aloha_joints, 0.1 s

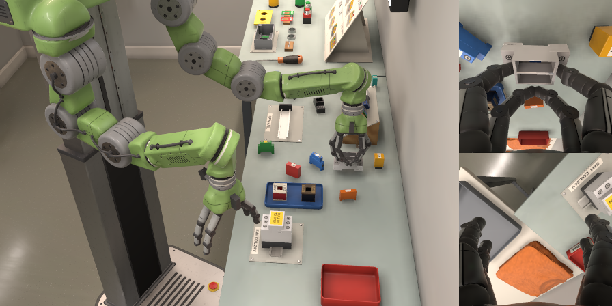R joints 1 -20 88 48 114 155 43, 487 -206 192, 0 0 -100, 35 94 0, 126, tips 18 -74 147, 18 74 147, -18 74 147, -18 -74 147. L joints 21 17 30 54 58 -124 -132, 579 322 63, 10 -23 -97, 92 39 0, 45, tips 18 30 146, 18 -31 146, -18 -5 146, -18 4 146. Torso joints 798. Base. Camera 1037 -947 1142, -46 64 -62, 84 53 -7
[0.369, 0.299, 0.526, 0.936, 1.017, -2.164, -2.308, 0.36, 0.018, 0.030, 0.146, 0.018, -0.031, 0.146, -0.018, -0.005, 0.146, -0.018, 0.004, 0.146, 0.022, -0.345, 1.527, 0.835, 1.986, 2.707, 0.746, 1.00, 0.018, -0.074, 0.147, 0.018, 0.074, 0.147, -0.018, 0.074, 0.147, -0.018, -0.074, 0.147, 0.798, 0.000, 0.000, 0.000]

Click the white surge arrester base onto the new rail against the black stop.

[0.374, 0.173, 0.688, 1.005, 1.019, -2.284, -2.015, 0.24, 0.018, -0.001, 0.134, 0.018, 0.013, 0.126, -0.018, 0.035, 0.115, -0.018, -0.035, 0.115, 0.022, -0.347, 1.529, 0.836, 1.986, 2.707, 0.746, 1.00, 0.018, -0.074, 0.147, 0.018, 0.074, 0.147, -0.018, 0.074, 0.147, -0.018, -0.074, 0.147, 0.798, 0.000, 0.000, 0.000]
